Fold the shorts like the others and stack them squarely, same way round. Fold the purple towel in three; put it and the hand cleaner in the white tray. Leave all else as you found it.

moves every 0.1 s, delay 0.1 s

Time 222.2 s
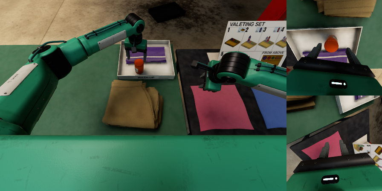C561 R561629334501592539517461591035e645580273 L483644386500600501403500523084e411587325 E500560

L470476477e464491493
L466486474
L463493472
L462495472
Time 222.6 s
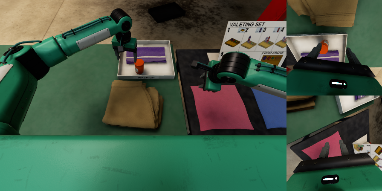C561 R561629334501592539517461591035e645580273 L469637376500600501403500523084e393585320 E500560

L462495472
L462495471
L462495471
L462495472e465494477
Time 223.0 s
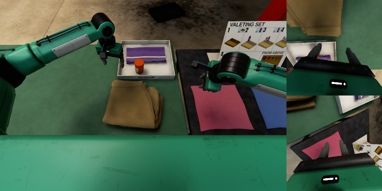C561 R561629334501592539517461591035e645580273 L453634364500600501403500523084e376585310 E500560

L462495472
L462495472
L463495472
L463495472
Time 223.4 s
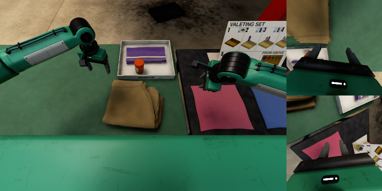C561 R561629334501592539517461591035e645580274 L437632352500600500403500523084e361582298 E500560

L463494472
L463494472
L471496478
L486498489
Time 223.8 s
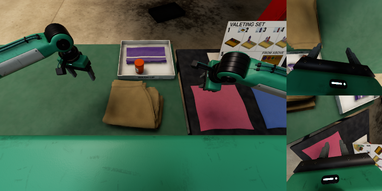C561 R561629335501592539517461591035e645580274 L422630342500600500403500523084e349578283 E500560

hold
hold
L501499500
hold
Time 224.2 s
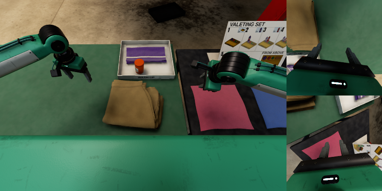C561 R561629335501592539517461591035e645580274 L421630341500600500403500523084e348577282 E500560

hold
L500499498
hold
L500499499
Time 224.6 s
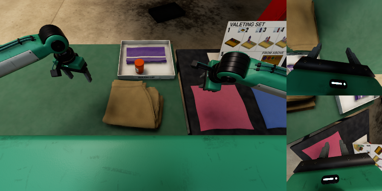C561 R561629335501592539517461591035e645580274 L422630341500600500403500523084e348577283 E500560

hold
hold
hold
hold
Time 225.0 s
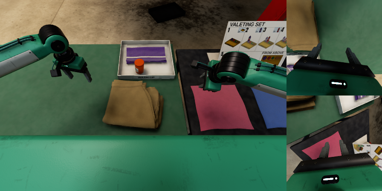C561 R561629335501592539517461591035e645580274 L421630341500600500403500522084e348577283 E500560

hold
hold
hold
hold
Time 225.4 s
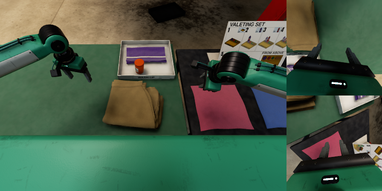C561 R561629335501592539517461591035e645580274 L421630341500600500403500522084e348577283 E500560

done
